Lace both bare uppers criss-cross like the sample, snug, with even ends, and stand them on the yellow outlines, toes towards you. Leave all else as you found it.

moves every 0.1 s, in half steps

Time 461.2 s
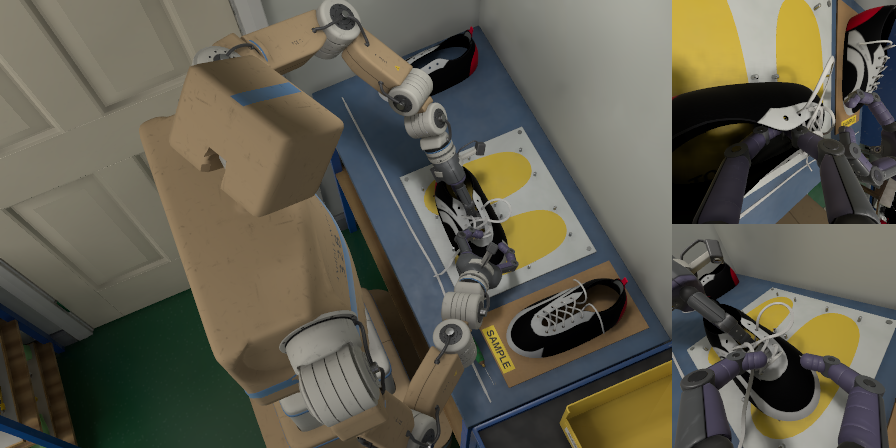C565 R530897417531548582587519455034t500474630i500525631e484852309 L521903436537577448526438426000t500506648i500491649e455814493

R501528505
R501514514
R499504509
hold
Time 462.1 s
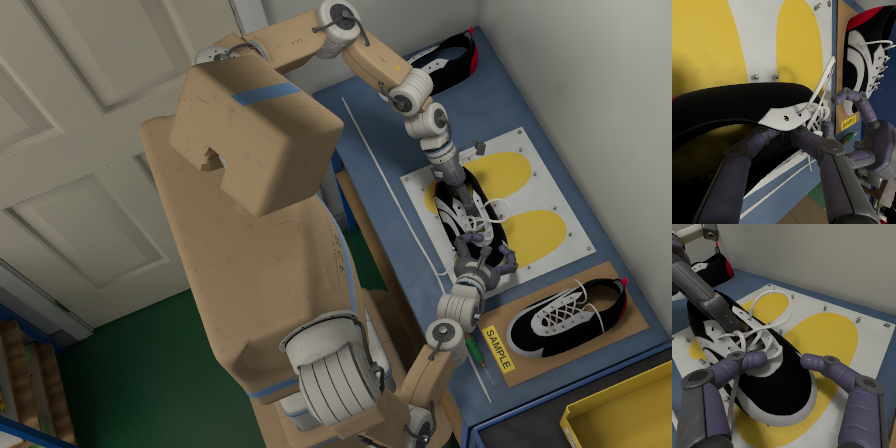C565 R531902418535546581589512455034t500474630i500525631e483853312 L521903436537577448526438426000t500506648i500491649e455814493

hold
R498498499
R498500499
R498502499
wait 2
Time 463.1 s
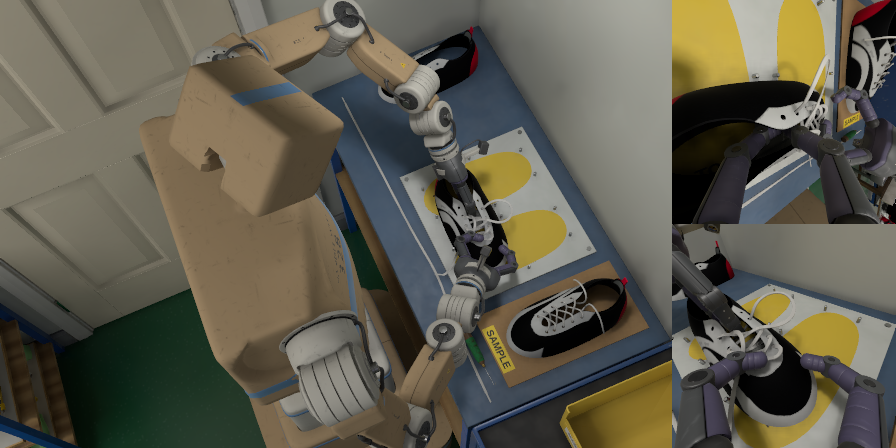C565 R531902418535546582589512455034t500474630i500525631e483853312 L520901436531581450528442423000t500506648i500491649e458811493

L494476510496504502500
L490474513489502495500
L493472512484500495500
L496468507485498502500
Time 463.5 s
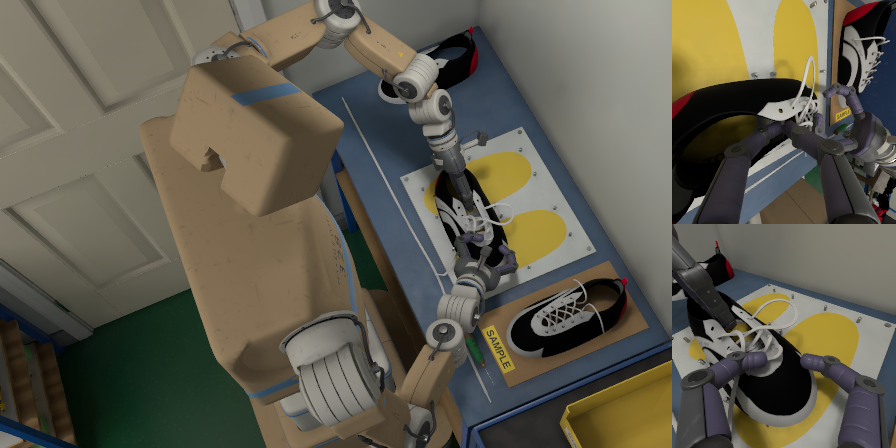C565 R531902418535546582589512455034t500474630i500525631e483853312 L519897438530579446527439426000t500506648i500491649e455809496

L500464500489496514500
R499502497 L505460491490492524500
Rt500499501 L509460482484482530500
R499500497 L510462476477468530500
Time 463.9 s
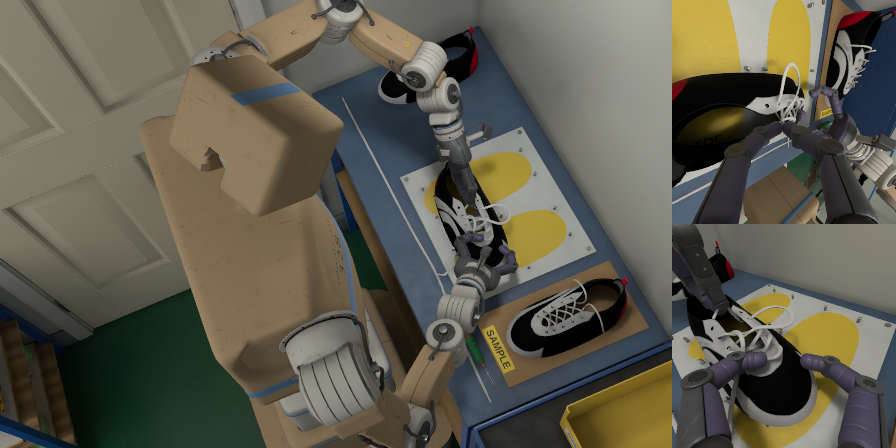C565 R531902418535546582589512455034t500474630i500525631e483853312 L520889438523576440541436435000t500506648i500491649e458806496

L512466470469458532500
Rt500500501 L514468466461452533500
L516468463452450536500
L515470464445452539500
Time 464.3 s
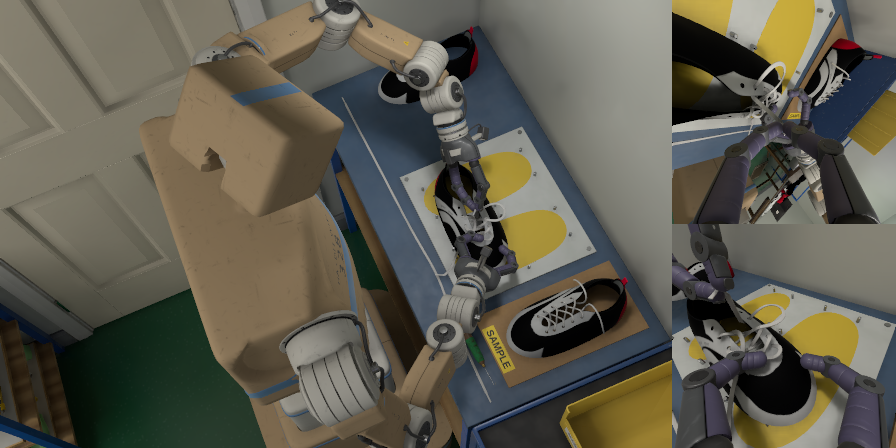C565 R531902418535546582589512455034t500474630i500525631e483853312 L523882431527565429572438470000t500506648i500491649e456810495

L516472465442456542500
R498500499 L515474467442460542500
L512480470443462547500
L508484475446466554500
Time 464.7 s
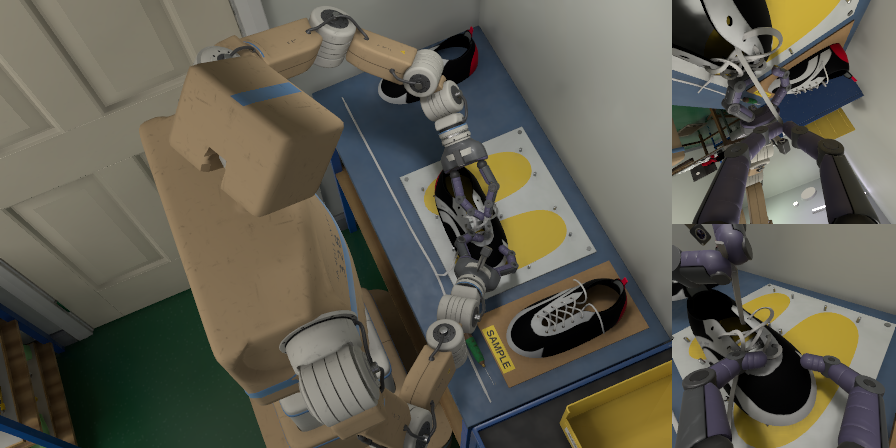C565 R531902418535546582589512455034t500474631i500525631e483853312 L526877424533543416591463517000t500506648i500491649e453820491

L506488483453472551500
L506492487462480543500
L502496492476488528500
hold
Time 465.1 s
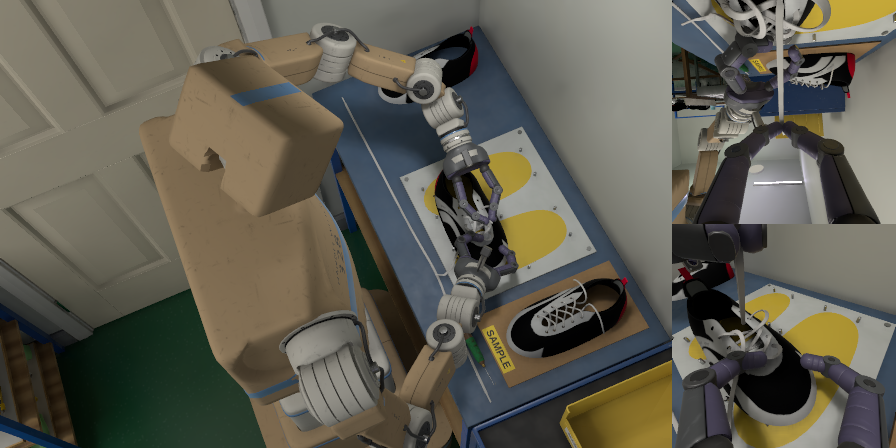C565 R531902418535546582589512455034t500474631i500525631e483853312 L528875421535530411593499536000t500506648i500491649e453825487

hold
Rt500501500
hold
hold
L503478488
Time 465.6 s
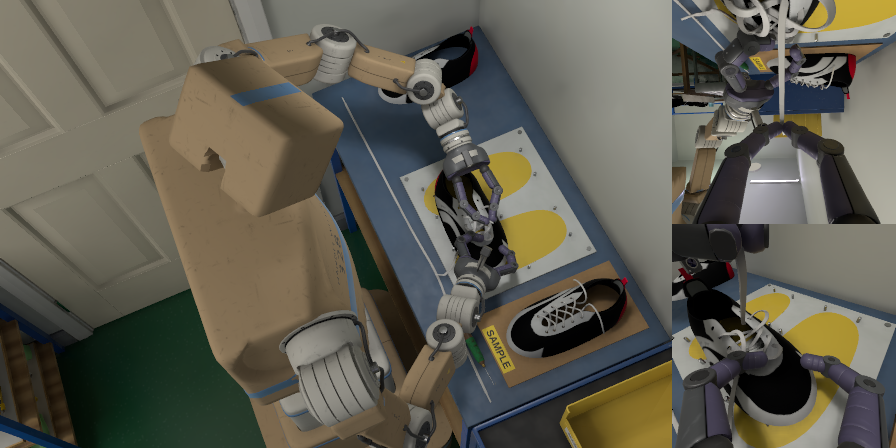C565 R531902418535546582589512455034t500475630i500525631e483853312 L528875421535530411593500537000t500506648i500491649e453825487

L508462475
L511458471
Rt500500499 L507466476
L501480487
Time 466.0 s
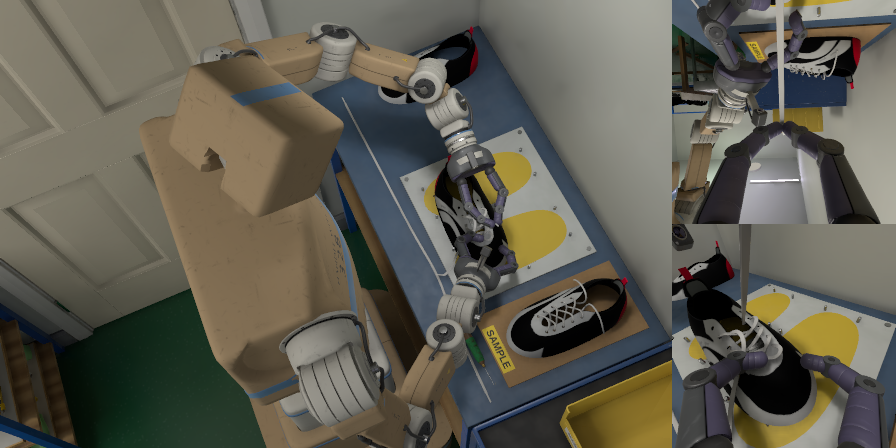C565 R531902418535546582589512455034t500475630i500525631e483853312 L530868416535530411593500536000t500506648i500491649e453824487

Rt500499500
hold
R498500499
L499496497
L500494496
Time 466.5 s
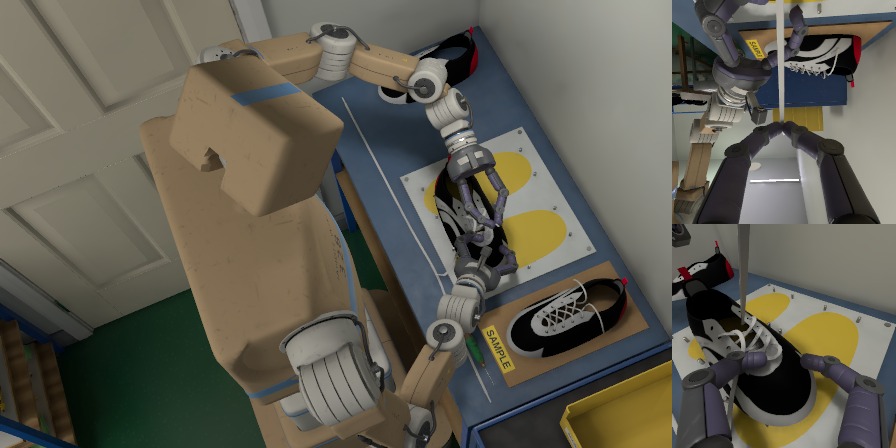C565 R531902418535546582589512455034t500474630i500525631e483853312 L530868416535530411593500536000t500506648i500491649e453824487

L500492493
L500490493
L500488493
L500488493
